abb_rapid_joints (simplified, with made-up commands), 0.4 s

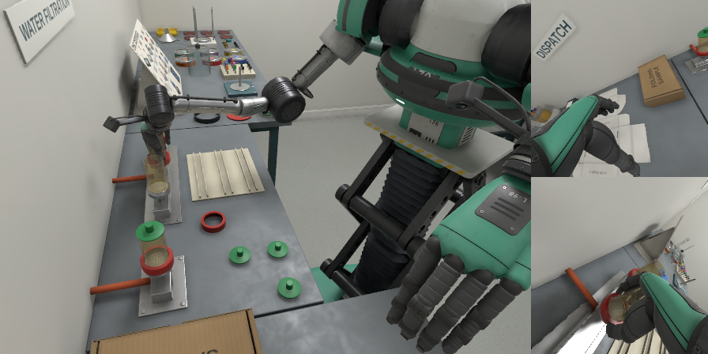R joints 34 18 -3 73 -22 -105 78, 512 -442 88, -8 -1 -100, -5 -100 2, 54, tips 14 12 124, 21 80 126, 4 81 125, -12 75 122, -28 77 109. L joints 102 82 -93 130 66 -69 52, 439 270 287, 1 0 -100, -100 0 -1, 96, tips 15 12 123, 21 -106 124, 4 -106 125, -13 -107 122, -28 -104 102. Torso joints 327. Camera 714 330 585, -48 -64 -60, -82 57 3
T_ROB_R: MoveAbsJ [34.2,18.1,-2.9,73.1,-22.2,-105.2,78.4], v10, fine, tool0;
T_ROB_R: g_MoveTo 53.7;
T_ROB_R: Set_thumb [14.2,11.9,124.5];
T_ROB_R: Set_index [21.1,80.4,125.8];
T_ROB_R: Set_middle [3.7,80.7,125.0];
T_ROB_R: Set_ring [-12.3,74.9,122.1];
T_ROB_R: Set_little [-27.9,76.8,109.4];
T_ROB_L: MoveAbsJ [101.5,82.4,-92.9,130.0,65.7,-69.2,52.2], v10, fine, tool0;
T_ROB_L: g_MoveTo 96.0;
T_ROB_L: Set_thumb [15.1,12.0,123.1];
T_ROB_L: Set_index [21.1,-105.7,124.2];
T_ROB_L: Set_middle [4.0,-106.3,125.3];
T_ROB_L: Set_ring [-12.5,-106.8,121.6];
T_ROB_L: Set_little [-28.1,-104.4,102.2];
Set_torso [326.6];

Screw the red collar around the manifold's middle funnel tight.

T_ROB_R: MoveAbsJ [33.0,18.9,-3.2,75.7,-21.0,-104.1,75.2], v30, fine, tool0;
T_ROB_R: g_MoveTo 55.4;
T_ROB_R: Set_thumb [13.4,10.7,124.5];
T_ROB_R: Set_index [21.0,81.6,125.7];
T_ROB_R: Set_middle [3.7,81.9,125.1];
T_ROB_R: Set_ring [-12.3,75.9,122.1];
T_ROB_R: Set_little [-27.9,77.8,109.4];
T_ROB_L: MoveAbsJ [101.6,82.4,-92.9,130.1,65.7,-69.2,52.2], v10, fine, tool0;
